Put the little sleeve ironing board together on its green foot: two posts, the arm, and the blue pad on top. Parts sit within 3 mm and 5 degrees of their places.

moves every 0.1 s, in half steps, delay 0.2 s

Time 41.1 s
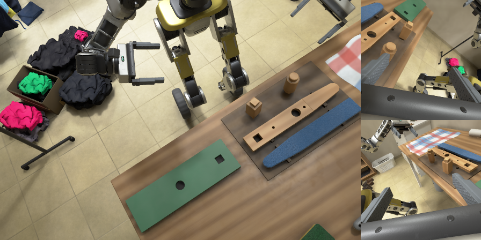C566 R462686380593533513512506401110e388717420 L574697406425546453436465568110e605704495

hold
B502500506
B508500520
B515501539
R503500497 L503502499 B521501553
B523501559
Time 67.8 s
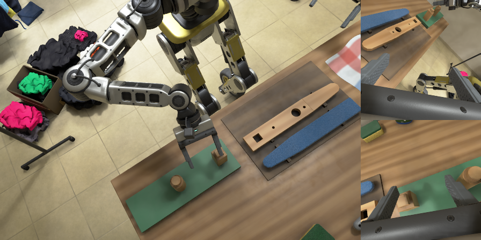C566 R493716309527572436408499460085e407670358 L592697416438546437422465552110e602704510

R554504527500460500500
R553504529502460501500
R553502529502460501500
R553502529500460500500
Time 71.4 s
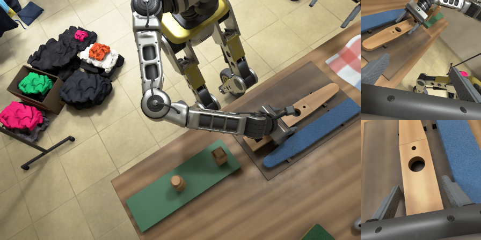C566 R560743349558573536552500415075e459688344 L592697416438546437422465552110e602704510

R500498500500500500460
R500500500500500500460
R500500500500500500490
R500500500500500500490
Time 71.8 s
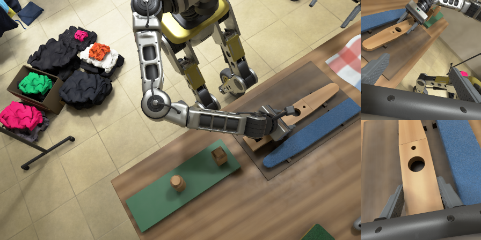C566 R559743349558573536552500415058e459688344 L592697416438546437422465552110e602704510

R500500500500500500490
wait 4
R500478500
R500452500
R501418498499502497500
R497400497501506498500
R490392492500512500500
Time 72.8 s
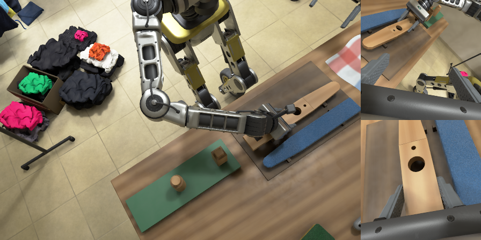C566 R559738349558573535552500415058e458685343 L592697416437546437422465552110e602704510

R485400489500518500500
R479434483501528498500
R473470478501534498500
R470492474500538500500
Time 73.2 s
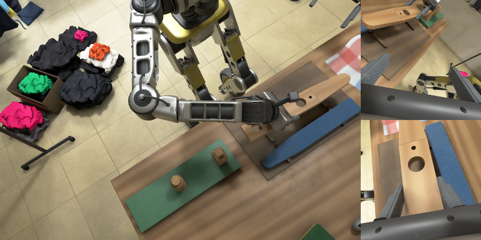C566 R557715347562573528542499409058e450673341 L592697416437546437422465552110e602704510

R470498474500538500500
R469500476503538499500
R467500475503538499500e458480506
R467498475500538500500e465482507
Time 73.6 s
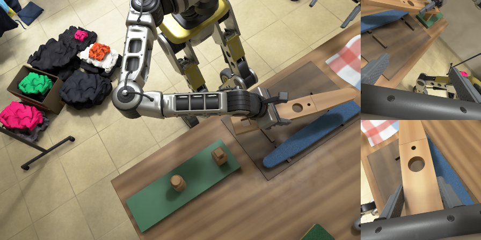C566 R552713342567573512519499402058e443671342 L592697416437546437422465552110e602704510

R467498475500538500500
R465500474500540500500
R465500474500540500500
R465500474500538500500
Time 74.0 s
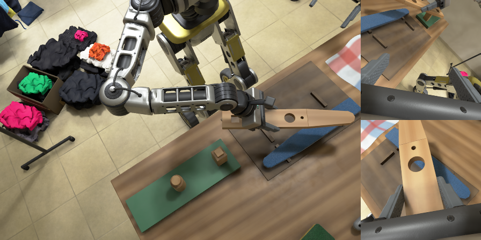C566 R545714337568573493491500400058e435668343 L592697416438546437422465552110e602704510

R465500474501538498500
R464498476501540498500
R463498476500540500500
R464498476500538500500
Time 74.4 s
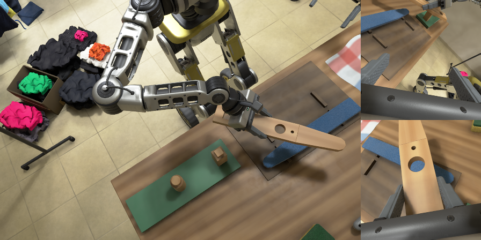C566 R536714331562573472459500409058e429669345 L592697416437546437422465552110e602704510

R463500476502538501500
R463500476500540500500e497498501
R463498476500540500500e500496500
R464498478500538500500e504500500
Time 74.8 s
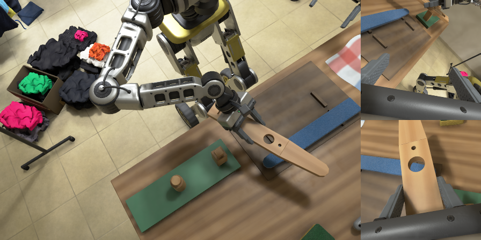C566 R528714326551573455434500424058e428669346 L592697416438546437422465552110e602704510

R462500477500538500500e503498499
R461500479500538500500
R461500479500538500500
R463498480498538499500
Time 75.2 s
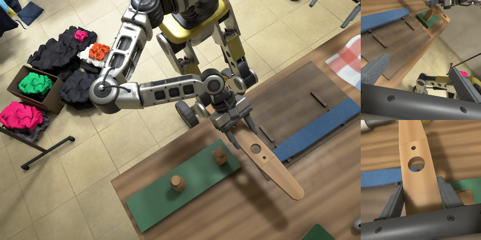C566 R520714321536573442415500447058e428669346 L592697416438546437422465552110e602704510

R462498477498538499500
R461498479500538500500
R460500481500538500500
R460500481500540500500
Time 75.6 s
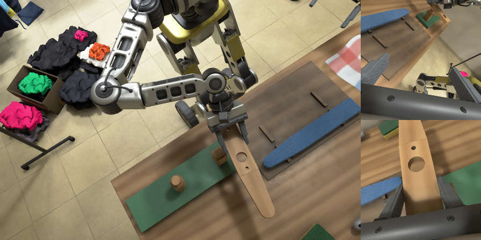C566 R513714317521573435405500469058e429669345 L592697416438546437422465552110e602704510

R460500481500540500500
R460498481500538500500
R460498481500538500500
R459498483500538500500
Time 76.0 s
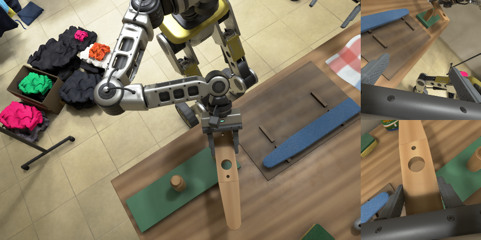C566 R504714313502573432400500498058e431670345 L592697416438546437422465552110e602704510

R461500484499538502500e512496497
R461500484499538502500
R461498484498538499500
R461498486498538499500
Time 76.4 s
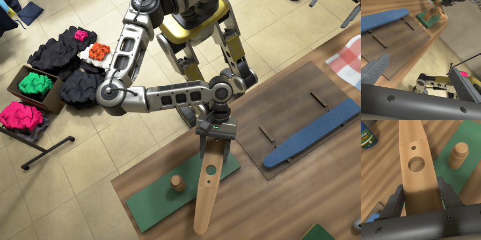C566 R495714309482574435403500526058e433670344 L592697416438546437422465552110e602704510

R461498486500540500500
R462500486500540500500e512490497
R462500486499538502500e510474496
R462498486497538501500e510468496
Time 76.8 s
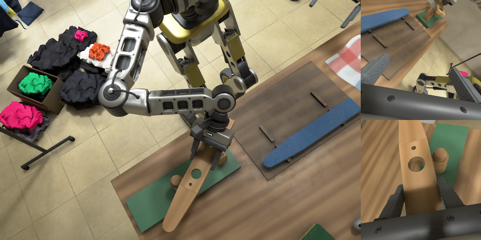C566 R486714305462574444417500556058e435670343 L592697416438546437422465552110e602704510

R462498486500538500500e510470498 Le499496502
R464504487500536500500e512474498
R468512489500532500500e514484497
R482524492498522499500e514492497
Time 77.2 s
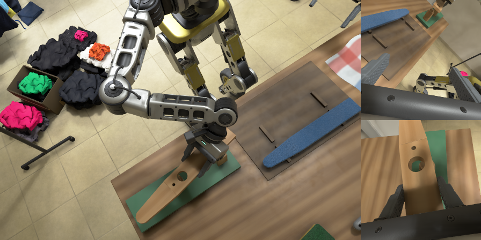C566 R478714302448573457436500577058e438663343 L592697416438546437422465552110e602704510

R491532496e510498498
R498524499499502502500e507500499
Re504496500
R502500501
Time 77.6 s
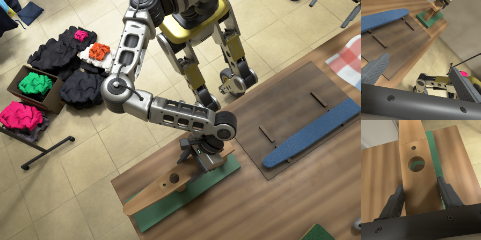C566 R474719301442573464447501585058e439662342 L592697416438546437422465552110e602704510

hold
hold
R500502500
R500506500
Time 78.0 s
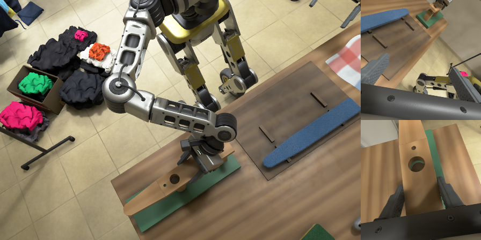C566 R474720301442573464448500585058e440662342 L592697416437546437422465552110e602704510

R500508500
R500506500
R500504500
R498504499
